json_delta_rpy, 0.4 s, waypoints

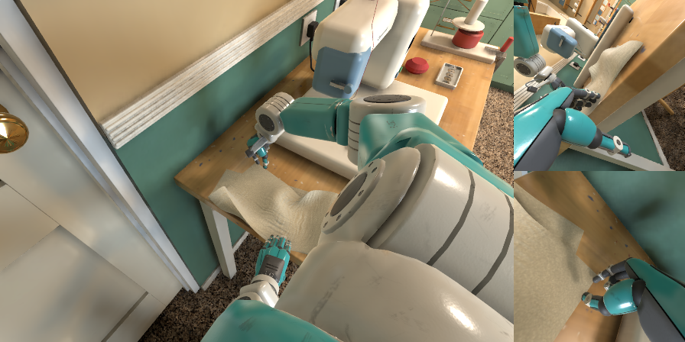R 296 -391 779, -31 8 -95, 92 -24 -32, 9, tips 10 17 82, 10 44 83, 4 29 49, -7 26 44, -14 26 39. L 140 -229 754, 10 -37 -92, -24 89 -39, 63, tips 10 8 81, 14 -68 82, 3 -70 83, -8 -70 80, -19 -69 68. Head -55 52. Camera 80 -64 1253, 35 -50 -79, -82 -57 0

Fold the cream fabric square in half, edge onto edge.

{"right": {"position": {"x": 1.4, "y": 1.8, "z": -7.6}, "rotation": {"roll": 0.0, "pitch": -0.4, "yaw": 0.3}, "thumb": {"thumb_x": 0.0, "thumb_y": 0.1, "thumb_z": 0.0}, "index": {"index_x": -0.5, "index_y": 0.0, "index_z": 0.3}, "middle": {"middle_x": 0.0, "middle_y": -0.8, "middle_z": -0.2}, "ring": {"ring_x": 0.0, "ring_y": -0.1, "ring_z": 0.0}, "little": {"little_x": 0.1, "little_y": 0.2, "little_z": 0.8}}, "left": {"position": {"x": -0.2, "y": 0.9, "z": -3.0}, "rotation": {"roll": 0.6, "pitch": 0.1, "yaw": 0.0}, "grip": 0.81, "thumb": {"thumb_x": 0.0, "thumb_y": -0.1, "thumb_z": 0.1}, "index": {"index_x": -0.1, "index_y": 9.8, "index_z": 2.0}, "middle": {"middle_x": 0.3, "middle_y": 1.2, "middle_z": 0.9}}, "head": {"pan": -0.1, "tilt": -0.1}}
